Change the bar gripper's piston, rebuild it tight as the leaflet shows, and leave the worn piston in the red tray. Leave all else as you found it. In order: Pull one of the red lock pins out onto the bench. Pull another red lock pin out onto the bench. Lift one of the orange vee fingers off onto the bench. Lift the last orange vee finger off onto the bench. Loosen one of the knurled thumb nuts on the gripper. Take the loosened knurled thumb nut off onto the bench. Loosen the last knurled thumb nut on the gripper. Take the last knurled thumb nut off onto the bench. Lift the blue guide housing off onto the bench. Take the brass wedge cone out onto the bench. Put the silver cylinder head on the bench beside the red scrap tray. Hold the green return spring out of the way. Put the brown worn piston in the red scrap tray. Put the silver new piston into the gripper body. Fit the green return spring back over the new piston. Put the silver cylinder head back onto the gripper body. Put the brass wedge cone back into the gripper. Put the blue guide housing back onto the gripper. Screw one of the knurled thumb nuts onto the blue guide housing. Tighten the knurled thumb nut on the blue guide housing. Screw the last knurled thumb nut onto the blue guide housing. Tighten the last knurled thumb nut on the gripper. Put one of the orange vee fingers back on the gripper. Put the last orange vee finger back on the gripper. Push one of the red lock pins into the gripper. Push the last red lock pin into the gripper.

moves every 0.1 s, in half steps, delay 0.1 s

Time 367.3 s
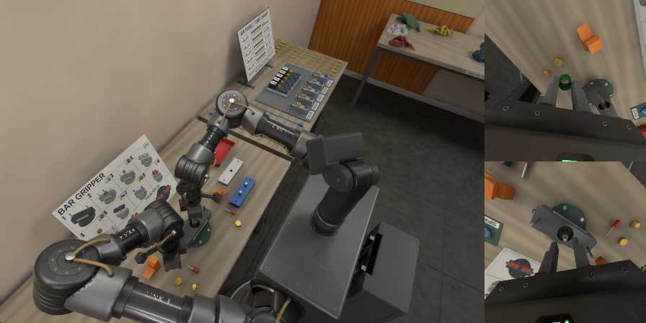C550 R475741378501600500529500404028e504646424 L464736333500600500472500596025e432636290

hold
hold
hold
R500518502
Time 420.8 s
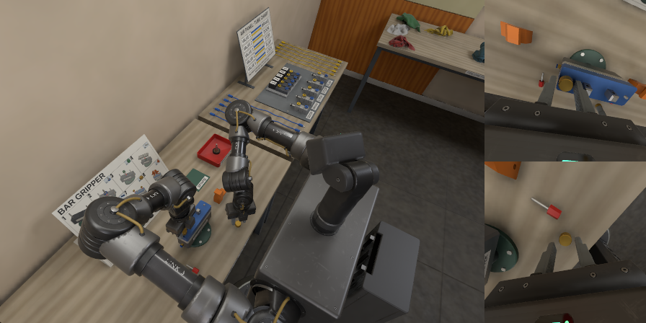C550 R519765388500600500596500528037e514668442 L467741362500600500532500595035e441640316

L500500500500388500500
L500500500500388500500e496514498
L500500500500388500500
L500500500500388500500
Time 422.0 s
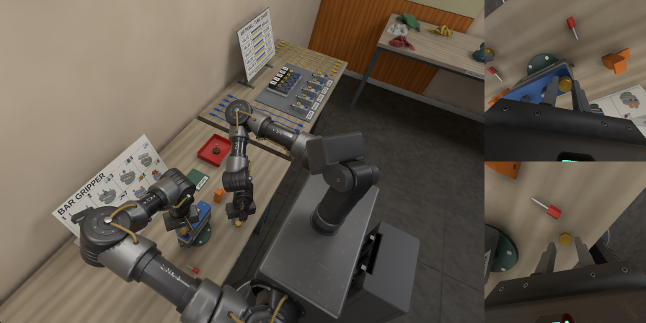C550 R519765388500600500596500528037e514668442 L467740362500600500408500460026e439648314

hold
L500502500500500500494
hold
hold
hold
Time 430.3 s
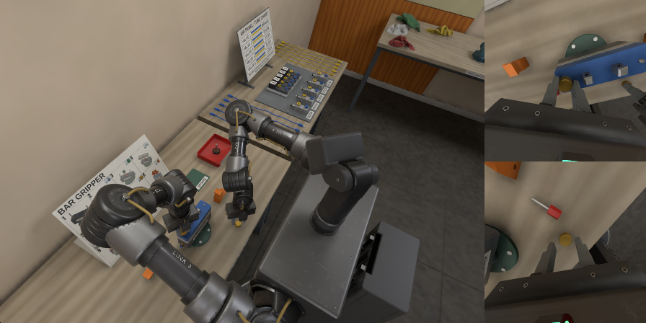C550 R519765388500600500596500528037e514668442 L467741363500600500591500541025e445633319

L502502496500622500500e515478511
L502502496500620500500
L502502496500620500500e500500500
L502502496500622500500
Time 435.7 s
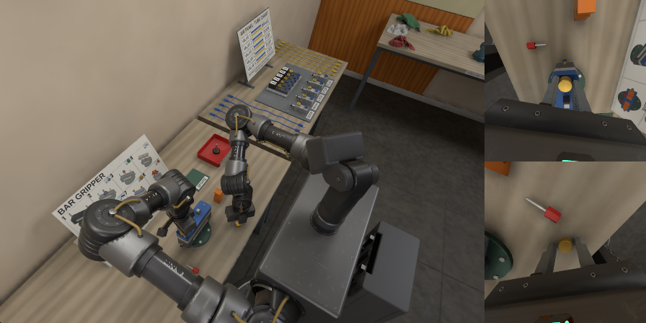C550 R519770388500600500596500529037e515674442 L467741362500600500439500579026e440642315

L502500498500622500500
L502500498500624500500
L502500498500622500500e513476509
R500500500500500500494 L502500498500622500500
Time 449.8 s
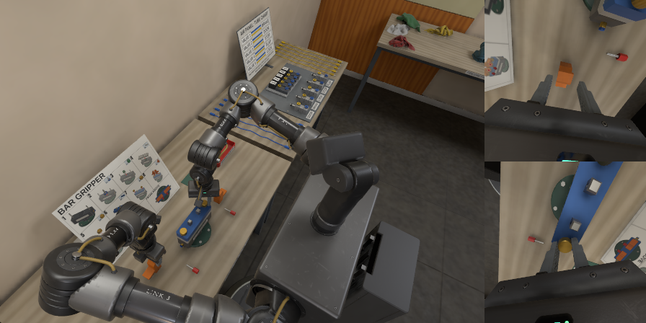C550 R483740393500600500400500500025e513646439 L442750340500600500589500453049e431644291

R500502498498622500500e502500502
R500502498500620500500e500496500
R500502498500620500500e500502502
R500502498500616500500
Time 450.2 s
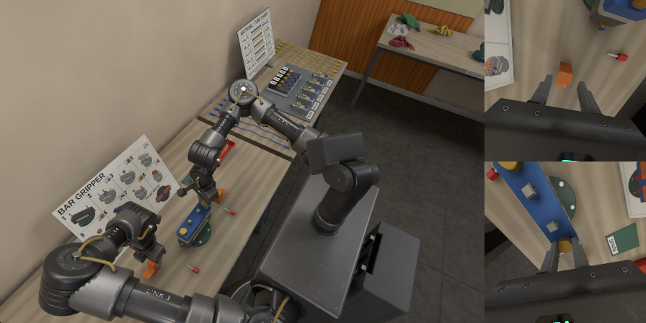C550 R483740393500600500429500571025e513645439 L442750340500600500589500453049e431644291

R500502498500588500500
R498502498500554500510
R498500498500518500509
R498500498498486500500
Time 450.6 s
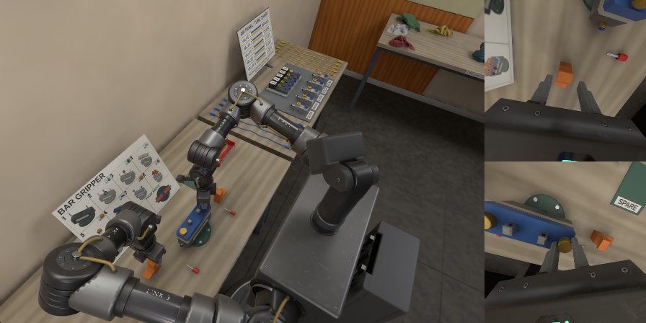C550 R483740393500600500498500600025e513647439 L442750340500600500589500453049e431644291

R500500500500444500500e500488496
R500500502500408502500
R500498500500392502500
R502498500500390500500e500484496
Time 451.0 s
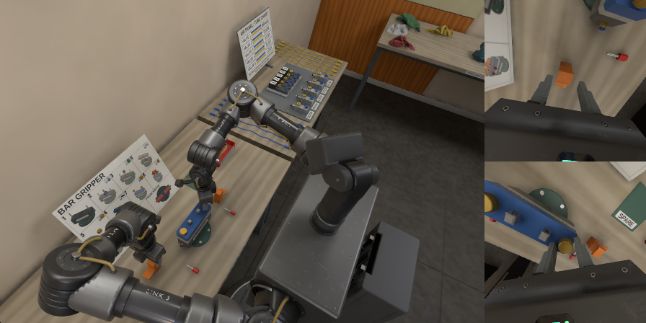C550 R483740392500600500462500593034e513646439 L442750340500600500589500453049e431644291

R500498500500388500500
R500500500500386500500e500480494
R500500500500386500500
R500500500500388500500
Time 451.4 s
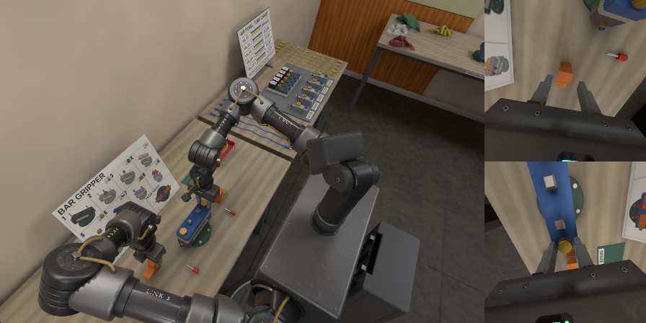C550 R483740392500600500406500535034e513642438 L442750340500600500589500453049e431644291

R500500500500388500500e497482488
R502500500500390500500
R500498500500388500500
R500498500500388500500e499482490
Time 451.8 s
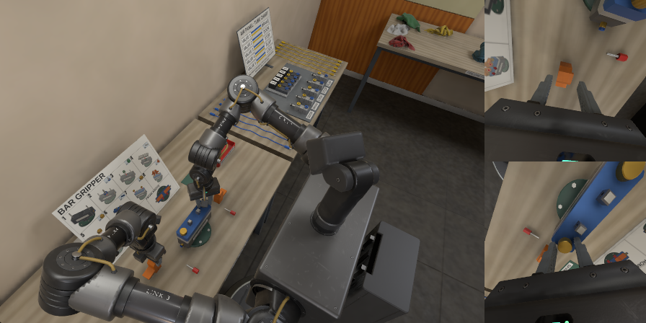C550 R483740392500600500411500455034e512639436 L442750340500600500589500453049e431644291

R500500500500388500500
R502500500500390500500
R502500500498390500500e499480490
R500500500498388500500
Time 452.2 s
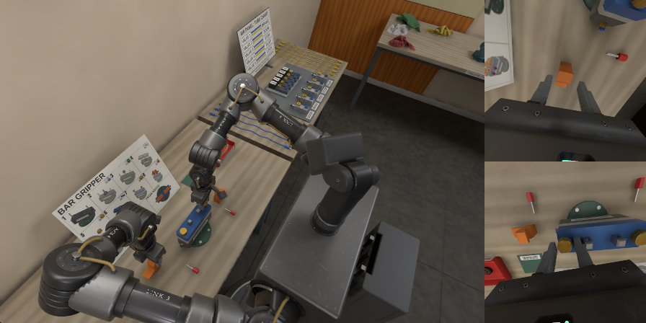C550 R483740392500600500473500404034e512635434 L442750340500600500589500453049e431644291

R500498500500388502500
R500500500500388502500
R500500500500390500500e499482486
R500500500500390500500
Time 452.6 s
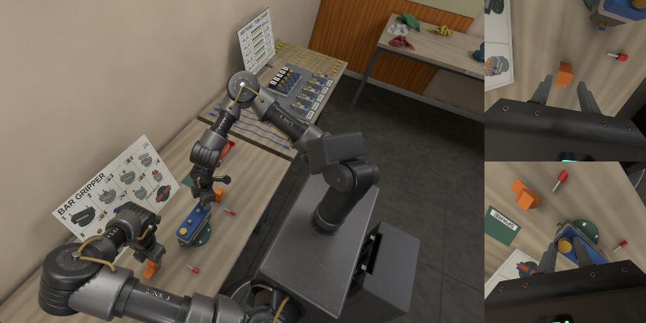C550 R483740393500600500553500415034e512632431 L442750340500600500589500453049e431644291

R500500500500390500500e500494494
R500498500500388500500e500502502
R500500500500388500500
R500500500500388500500
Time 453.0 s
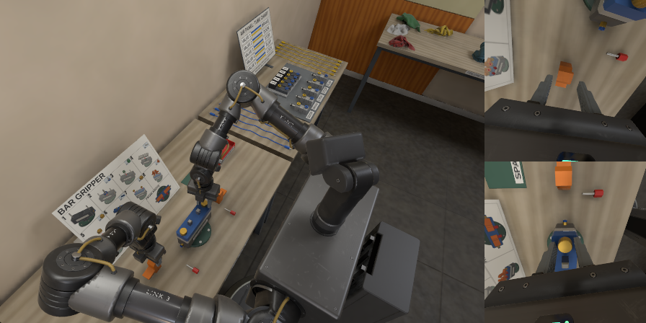C550 R483740392500600500598500482034e512630430 L442750340500600500589500453049e431644291

R500500500500386500500e500504502
R500498500500394500487
R500500500500428500500
R500500500500464500500
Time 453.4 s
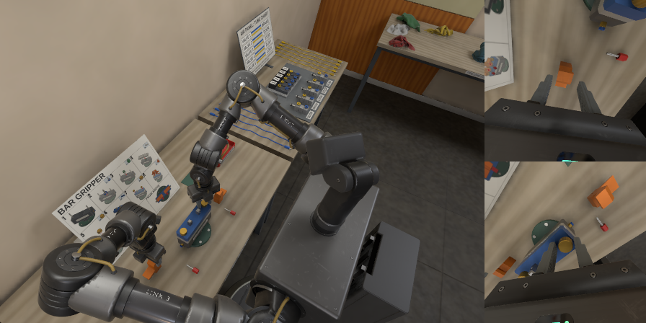C550 R483740392500600500580500560031e512630430 L442750340500600500589500453049e431644291

R500500500500486500500
hold
R500500500500500500494
hold
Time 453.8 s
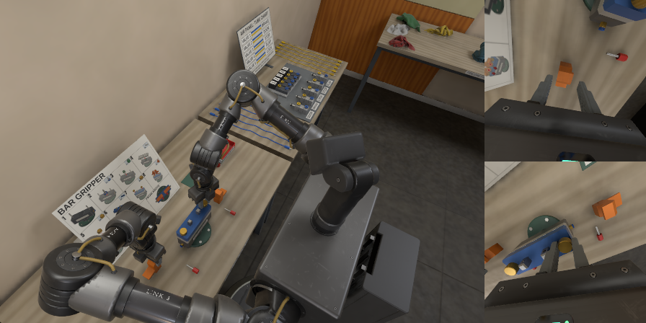C550 R483740393500600500569500572025e511629429 L442750340500600500589500453049e431644291

hold
hold
R500500498500550500500
R500500498500600500500
R500500500500620500500
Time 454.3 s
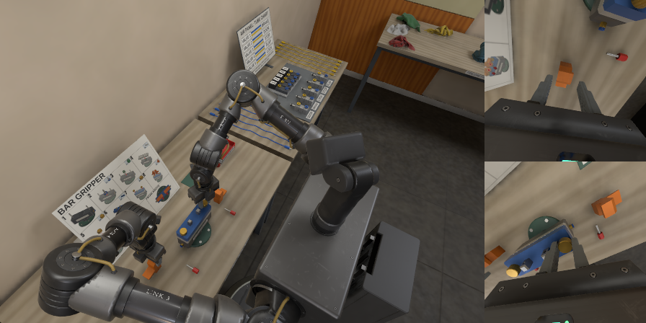C550 R483740393500600500572500569025e511630430 L442750340500600500589500453049e431644291

R500500500500622500500
R500500500500620500500e501516510
R500500500500620500500
R500500500500620500500
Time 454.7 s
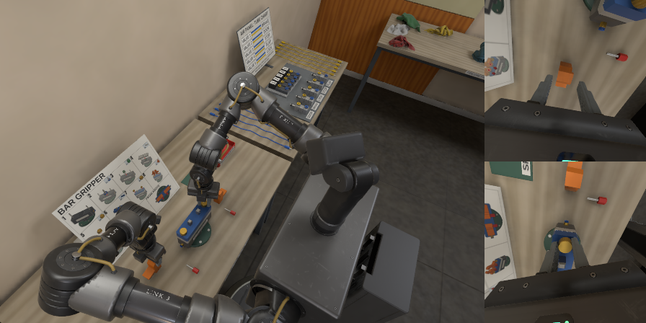C550 R483740393500600500599500488025e512634433 L442750340500600500589500453049e431644291

R500500500500622500500
R500500498500622500500e501516510
R500500498500622500500
R500500498500622500500
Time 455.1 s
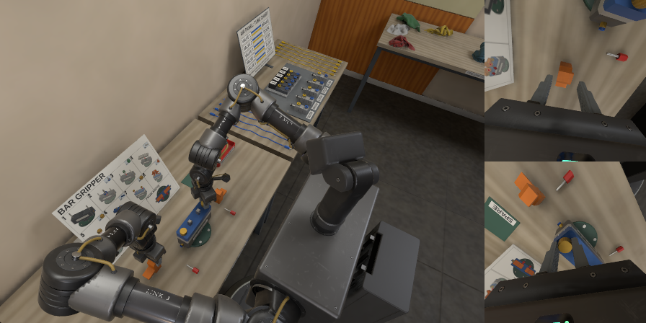C550 R483740393500600500554500416025e512638435 L442750340500600500589500453049e431644291

R500500500500620500500e503516510
R500500500500620500500
R500500498500620500500
R500500498500622500500
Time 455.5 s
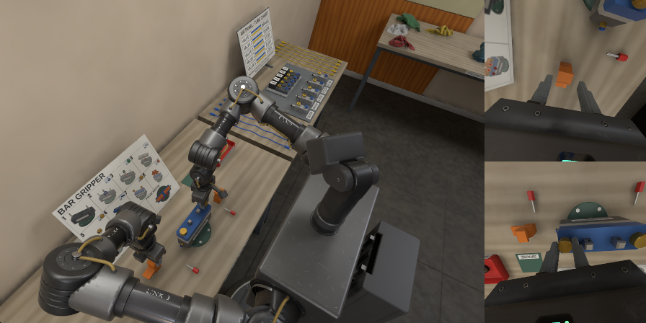C550 R483740393500600500457500410025e512642437 L442750340500600500589500453049e431644291

R500500498500620500500e500514504
R500500498500620500500
R500500498500620500500
R500500498500620500500e498498496
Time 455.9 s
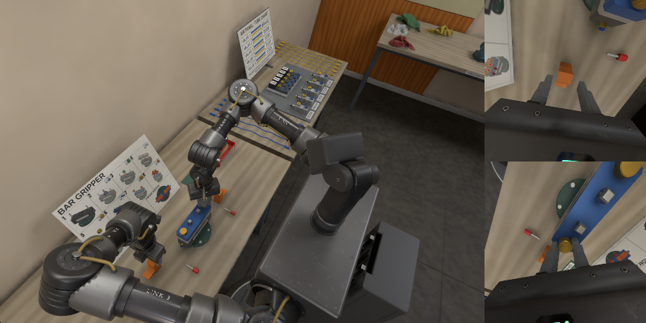C550 R483740393500600500402500478025e513645439 L442750340500600500589500453049e431644291

R500500498500620500500e498488494
R500500498500622500500
R500500498500622500500e500514504
R500500498500622500500e500496500
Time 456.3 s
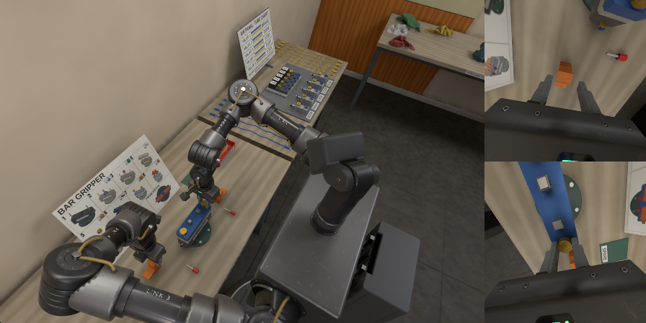C550 R483740393500600500421500562025e513646439 L442750340500600500589500453049e431644291

R500500498500614500500e500490498
R500500498500586500500
R500500500500554500510
R500500500500520500509
